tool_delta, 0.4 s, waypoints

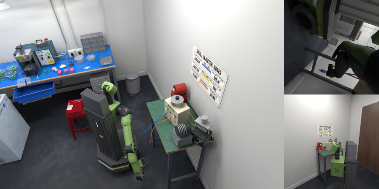R -86 1794 1013, 71 33 62, -66 1 75, 15, tips 17 26 106, 17 68 108, 7 44 74, -10 40 66. Base. Camera 2131, -5 65 76, 100 7 0

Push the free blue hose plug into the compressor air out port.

R464509615489493486501t500500500i500501500m500500500r500500500 B500500500
